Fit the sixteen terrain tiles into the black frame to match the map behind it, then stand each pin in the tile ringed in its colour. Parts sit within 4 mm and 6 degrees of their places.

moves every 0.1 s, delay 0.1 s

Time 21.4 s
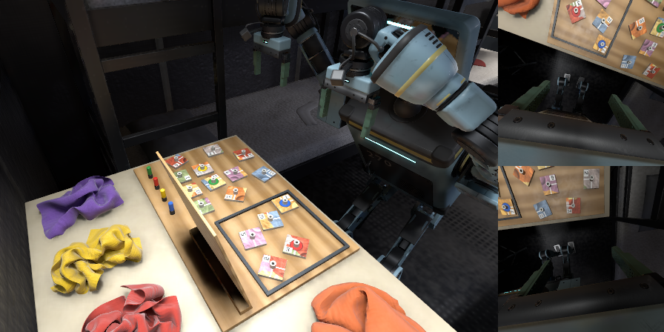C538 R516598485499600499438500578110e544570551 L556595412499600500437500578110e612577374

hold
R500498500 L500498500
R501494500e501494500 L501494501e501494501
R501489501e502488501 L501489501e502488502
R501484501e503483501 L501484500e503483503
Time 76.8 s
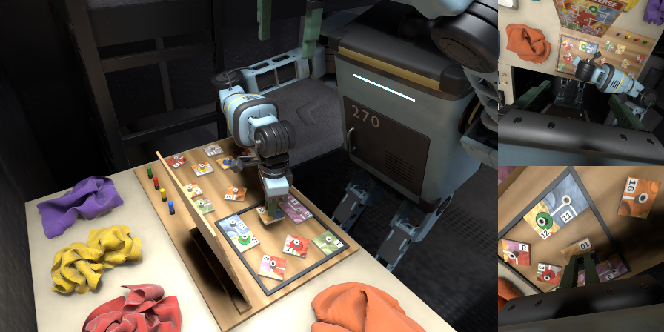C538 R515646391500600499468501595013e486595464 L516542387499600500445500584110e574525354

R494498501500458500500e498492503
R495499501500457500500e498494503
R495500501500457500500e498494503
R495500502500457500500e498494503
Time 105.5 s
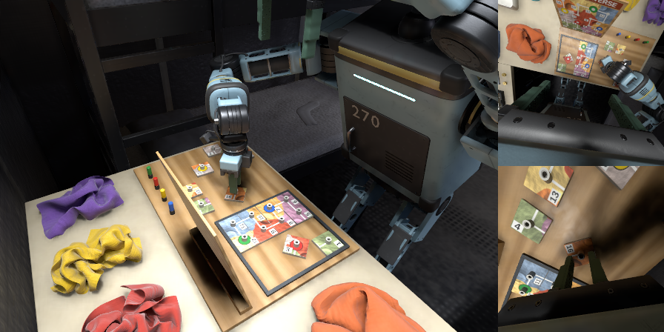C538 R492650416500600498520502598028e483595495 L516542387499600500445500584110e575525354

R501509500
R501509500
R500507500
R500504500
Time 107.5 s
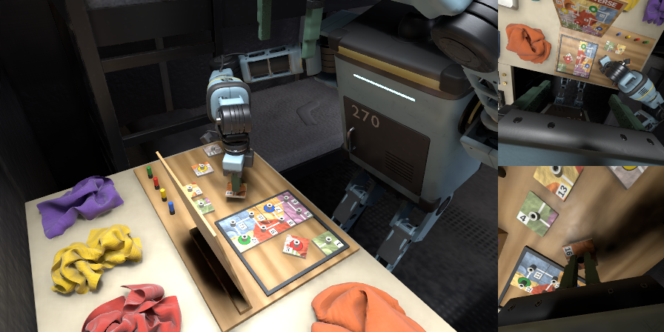C538 R494647412499600499505501600013e482594487 L516542388499600500445500584110e574525354

R514493457500457500500e501491456
R514495454499454500500e505494454
R515497453499453500500e508496453
R515498453499453500500e512494453
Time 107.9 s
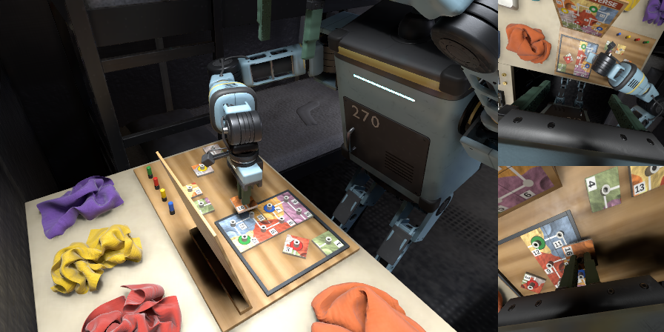C538 R500644393499600499442501582013e484591467 L516542387499600500445500584110e574525354

R516500454500452500500e515495454
R515500453499452500500e518495455
R515503454500453500500e522497455
R514502454499453501500e525496456
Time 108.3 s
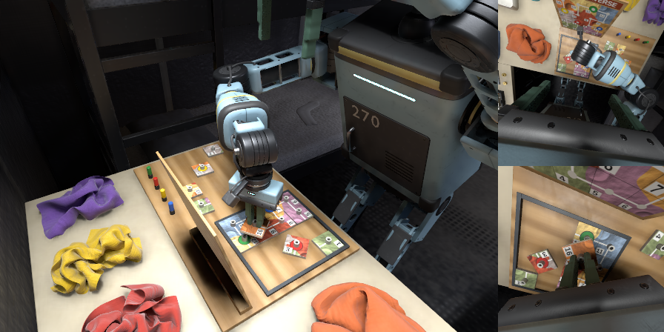C538 R507644375500600499405500531013e490589452 L516543387499600500445500584110e574525354

R514504456499455500500e528497459
R513505460499459500500e529499462
R510508471499470500500e523501473
R506511483499481501500
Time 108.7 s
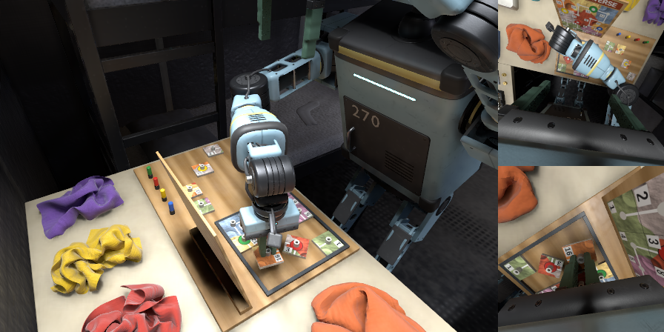C538 R513646356500600499406500465013e503588433 L516542387499600500445500584110e575524354

R502511492499491501500
R500509498500498500500
R499506500
R499503500500500500500
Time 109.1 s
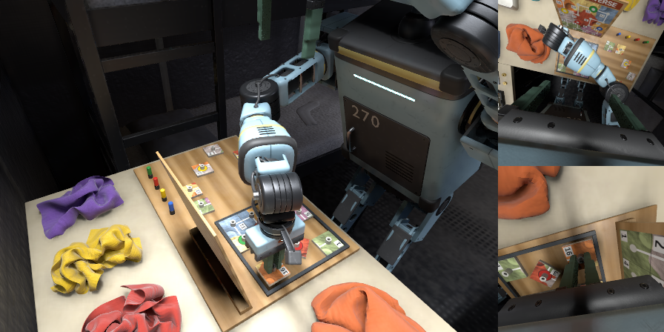C538 R515651351499600499414499449013e507590429 L516542387499600500445500584110e574525354

hold
hold
hold
R500501500
R500503500
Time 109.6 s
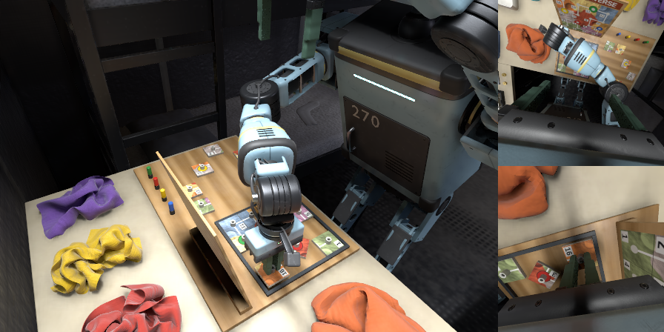C538 R515651351499600499414499449013e507590429 L516542387499600500445500584110e574525354

R500505501
R500505500
R500505499
R500505497
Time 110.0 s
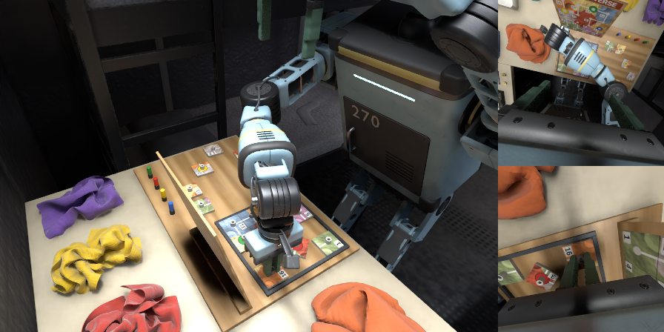C538 R514653351499600499414499449013e508591429 L516543387499600500445500584110e574525354

hold
hold
hold
R500500499500500500515
hold
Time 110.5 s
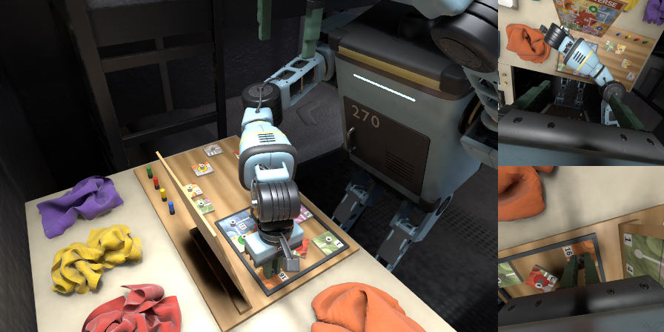C538 R515654350499600499414499449013e509592428 L516542387499600500445500584110e574525354

hold
hold
hold
hold
R499492500
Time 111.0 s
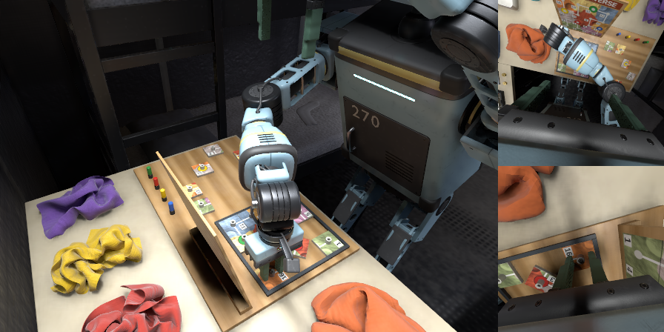C538 R515654350499600499414499449028e509592428 L516542387499600500445500584110e574525354

R499484501500501500500
R496484507500504500500
R492489516500509500500
R483492530500517500500
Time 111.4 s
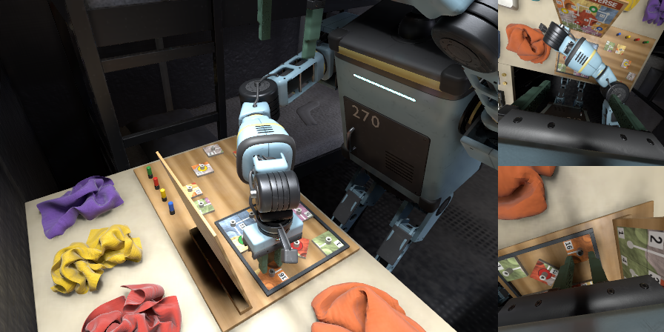C538 R513648352499600499412499453028e507589429 L516542387499600500445500584110e574525354

R475494543500524500500e466497542
R470496551500528500500e465498550
R467496553500530499500e470500553
R466498553501531499500e475501553
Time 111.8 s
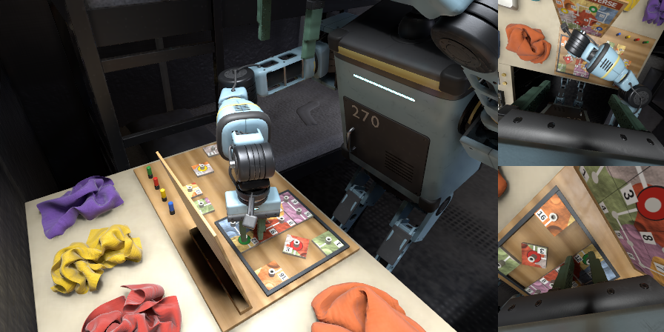C538 R500646374499600498400499494028e490589452 L515543387499600500445500584110e574525354

R464499552501532500500e480500552
R463501551501531500500e485501551
R461500550500531500500e489500550
R459503548500531500500e493500546
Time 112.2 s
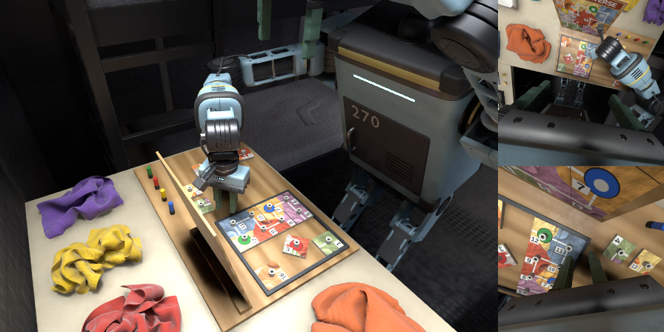C538 R485645394499600499407500536028e483589469 L516542387499600500445500584110e574525354

R458505546501531499500e497502541
R457504541501529500500e499500534
R459505536500526500500e500500527
R469504525500519500500
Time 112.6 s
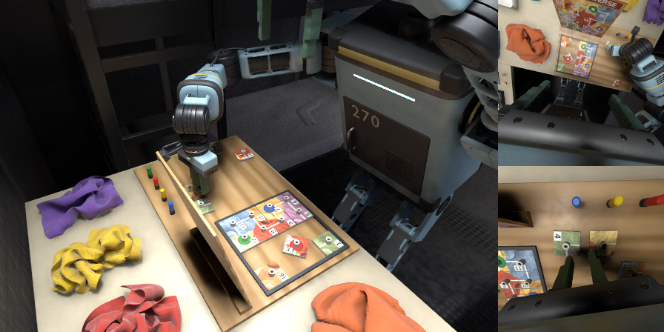C538 R464648415499600499436500577028e481589491 L515543387499600500445500584110e574525354

R481503514500512500500
R492505506
R497506501
R500505500
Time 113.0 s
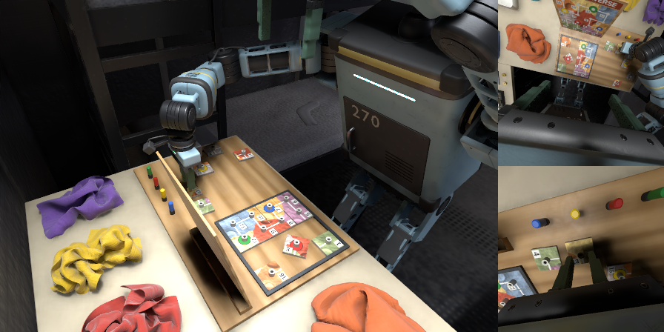C538 R458650418500600499445501583028e482590493 L516542387499600500445500584110e574525354

R501502500500501500500
R500501500
hold
hold
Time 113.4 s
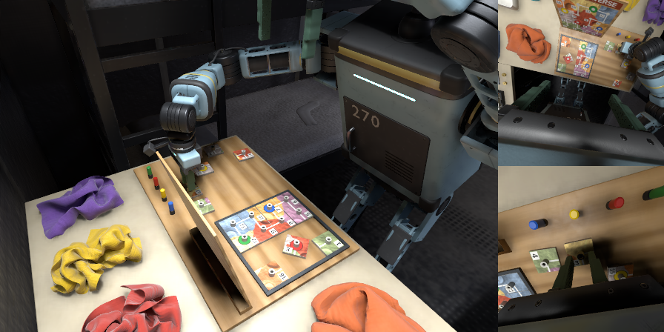C538 R458650418500600499446501584028e482590493 L516542387499600500445500584110e575525354

hold
R501504500
R501508500501499501500
R501509500
R500507500500500500500
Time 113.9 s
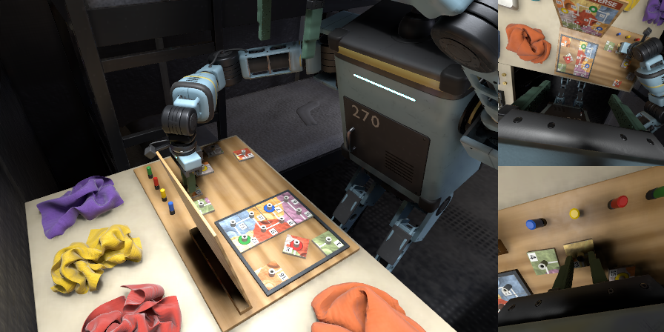C538 R459653418499600500445499583028e482591493 L516543387499600500445500584110e574525354

R500504500
R500502500
R500500500500500500479
hold
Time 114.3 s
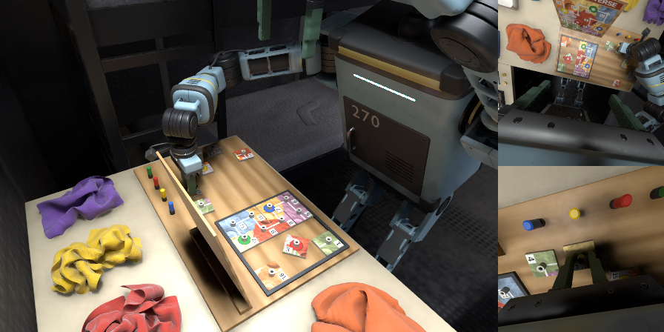C538 R459654418499600500445500583020e482592493 L516542387499600500445500584110e574525354

hold
hold
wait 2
R500494500
R501487499
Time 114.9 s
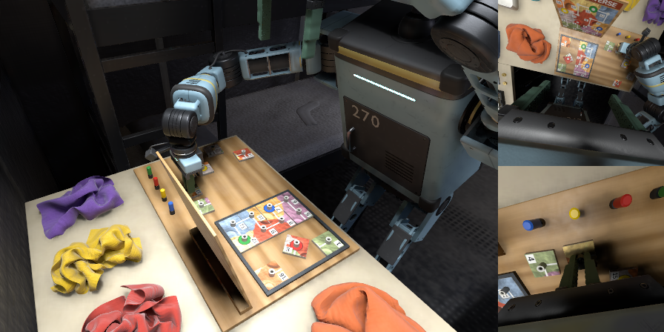C538 R459654418499600500445500583013e482592493 L516543387499600500445500584110e574525354

R505484494
R511485487
R522486473e498493481
R531488461e499494470
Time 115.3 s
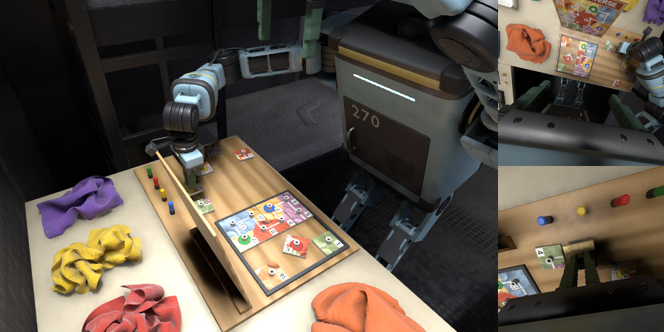C538 R461648416499600500445500584013e481590491 L516542388499600500445500584110e575525354

R537491455e502498462
R539494453e505500458
R540498452e507502455
R540501452e510502454
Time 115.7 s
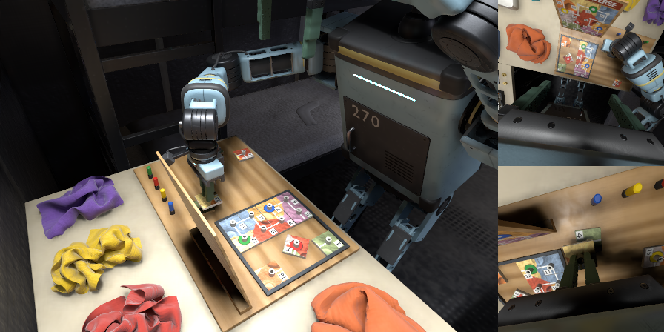C538 R477644397499600500445500584013e482588475 L516542387499600500445500584110e575524354

R539502452
R539501452
R538504455
R534506459
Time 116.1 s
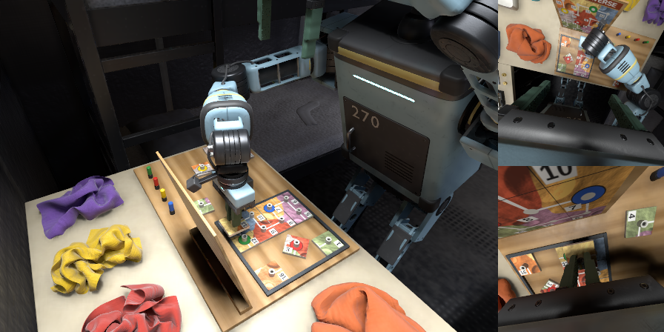C538 R497644374499600500445500584013e491590449 L516542387499600500445500584110e574525354

R525509470
R515512482
R507511493e506502493
R501509498
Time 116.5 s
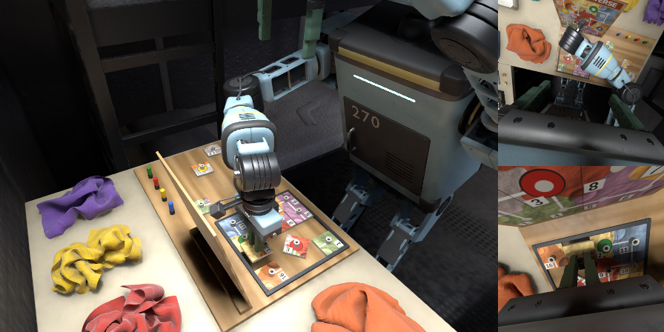C538 R507649362499600500445500584013e498592440 L516543387499600500445500584110e574525354

R500505500
R500503501500499500500
R500500500
R500500500
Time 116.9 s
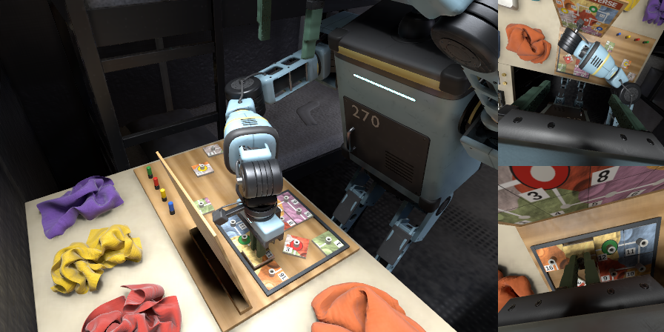C538 R507651362499600499444500583013e498592440 L516543387499600500445500584110e574525354

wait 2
R500501500
R500503500
R500504500
R500504500
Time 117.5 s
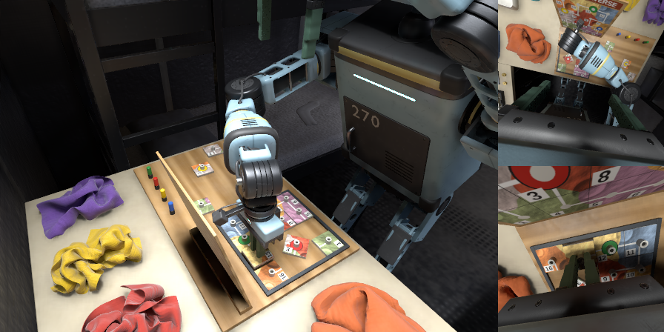C538 R507652362499600499444500583013e498593440 L516542387499600500445500584110e575525354

R500504499
R499504499
R499503500
R499503500
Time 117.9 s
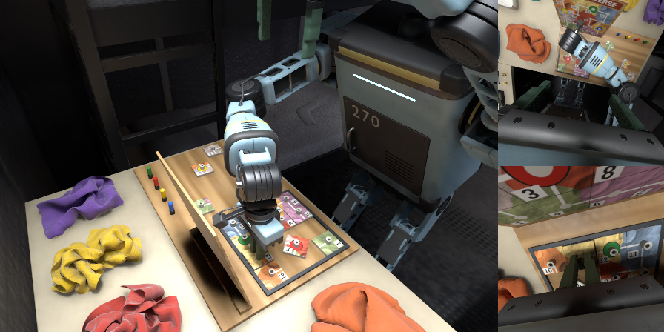C538 R507653362499600499444500583013e498594440 L516542387499600500445500584110e575525354

hold
hold
R499500499500500501515
hold
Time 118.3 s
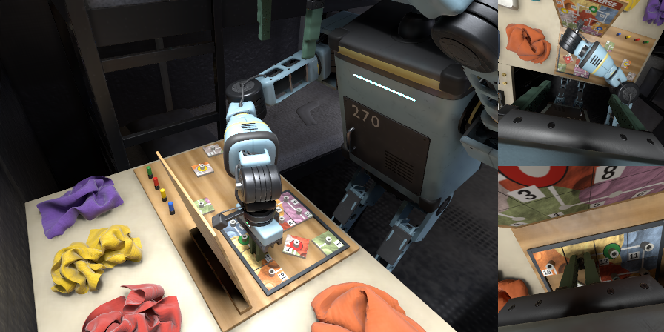C538 R507654362499600499444500583013e499594440 L516542387499600500445500584110e575525354

hold
hold
hold
hold
R500491500
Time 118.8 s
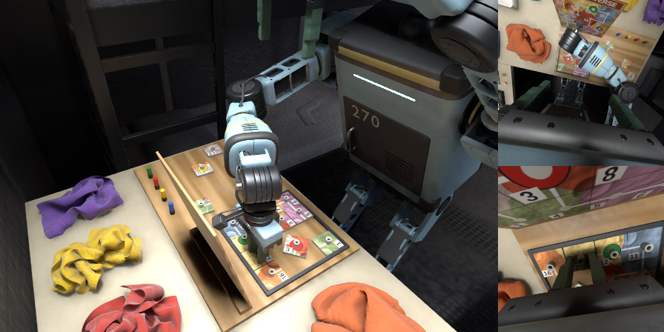C538 R507654362498600499444500583028e499594439 L516542387499600500445500584110e575525354

R499484501
R496484506500498500500
R491489513500496499500
R480492525500492499500
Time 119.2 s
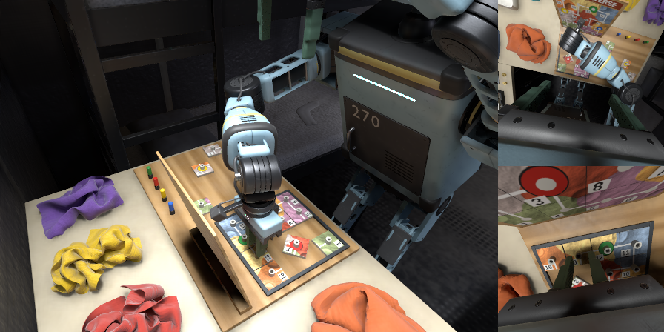C538 R505648365499600499442500581028e496591442 L516542387499600500445500584110e575525354

R471495535500488500500e478495535
R466497541500486500500e478494541
R464498544500485500500e481496543
R463500544501484500500e485497543
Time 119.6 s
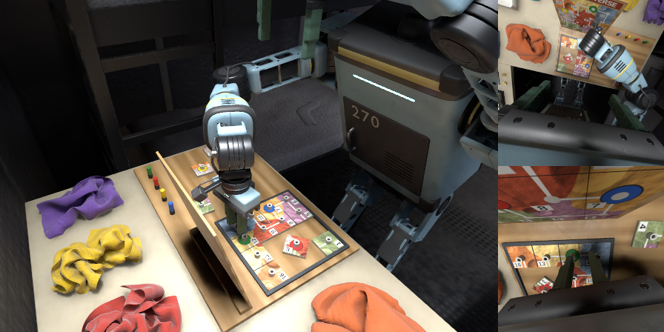C538 R490646382498600499426500568028e486589460 L516542387499600500445500584110e575525354

R463502542501485499500e488498540
R463504539500486499500e491499537
R465504535500487500500e494499532
R474504525500490500500
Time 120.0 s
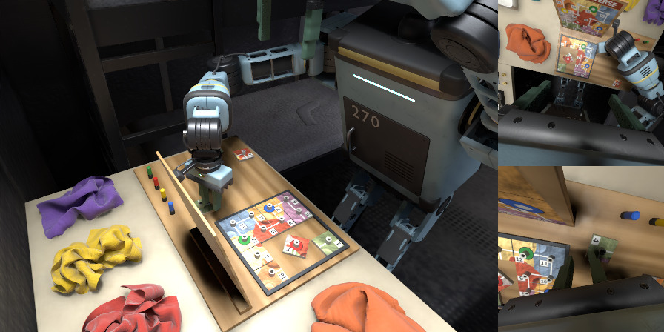C538 R473647399499600499413500550028e482589477 L515542387499600500445500584110e575525354

R484504515500494500500
R493505506501497500500
R498506501
R500505500
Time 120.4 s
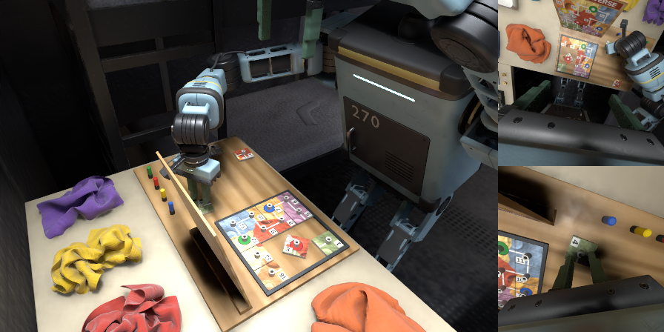C538 R469649402499600500410500544028e482590479 L516542387499600500445500584110e574525354

R500503500
R500501500
hold
hold
R500504500499500500500
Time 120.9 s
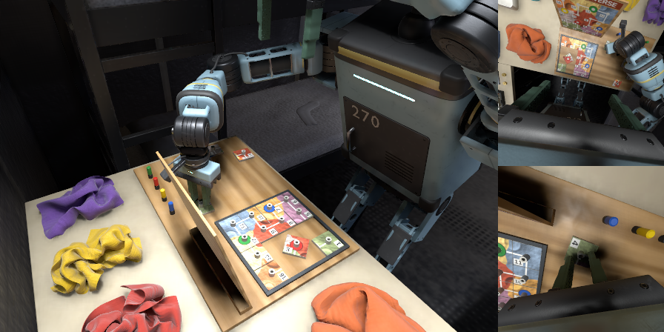C538 R469650403499600500411499545028e482590479 L516542387499600500445500584110e574525354

R500509500
R500509501
R500507500500500501500
R500504500
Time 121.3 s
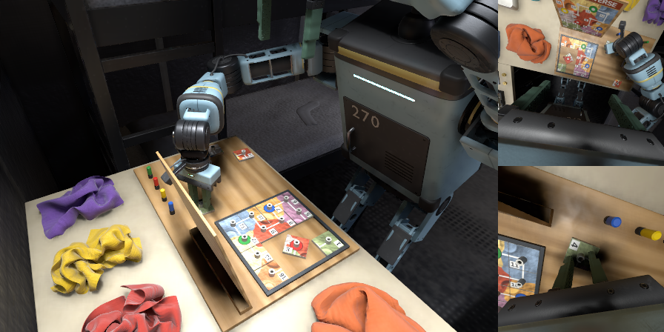C538 R469654403499600499411499545028e482592480 L515542387499600500445500584110e574525354

hold
hold
R500500500500500500479
hold
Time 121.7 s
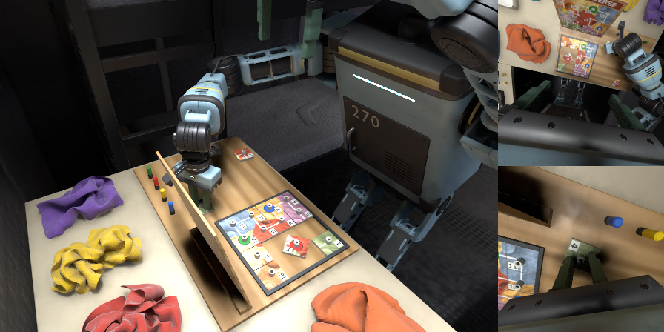C538 R469654403498600499411499545020e482592480 L516542387499600500445500584110e574525354

hold
hold
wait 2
R500493500
R501487500
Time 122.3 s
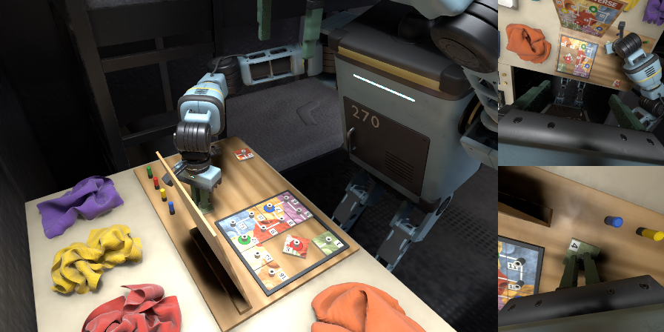C538 R469654403498600499411499545013e482592480 L516542387499600500445500584110e574525354

R507484498500495500500
R517485495500489499500
R533486490500478500500e499492495
R548488487500469500500e500492490
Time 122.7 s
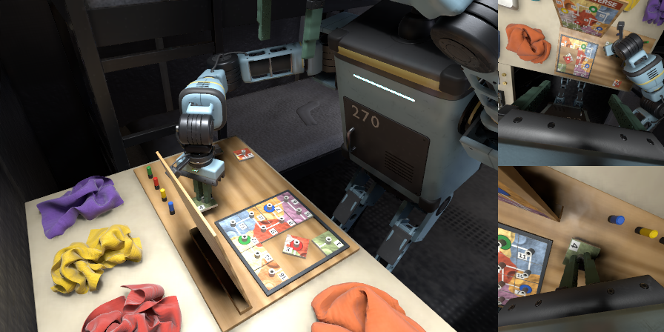C538 R474647401499600499406499533013e482588479 L515542387499600500445500584110e574525354

R557492485500463500500
R560494484500461500500
R561499484501460500500
R561500483500460499500
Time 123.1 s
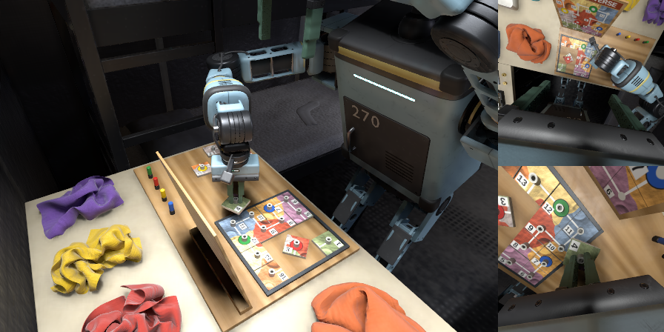C538 R497644396499600498401498484013e482588473 L516542387499600500445500584110e574525354

R561502483500460499500e509500467
R560503484500461500500e512499463
R558504485500463500500e515501463
R553506486500466500500e516503465
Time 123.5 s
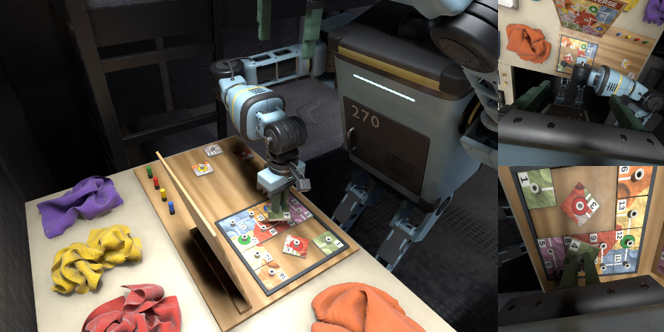C538 R524644389499600498429498430013e487588459 L516542387499600500445500584110e574525354

R538508489500475500500
R523511494500485499500
R510511497500493499500
R502509499
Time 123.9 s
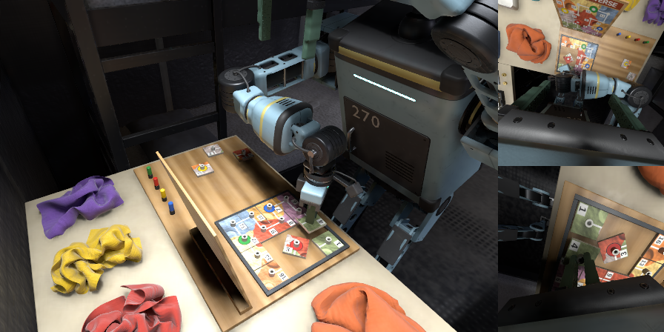C538 R542648385500600499461499408013e493590447 L516542387499600500445500584110e574525354

R500505500
hold
R500501500
hold
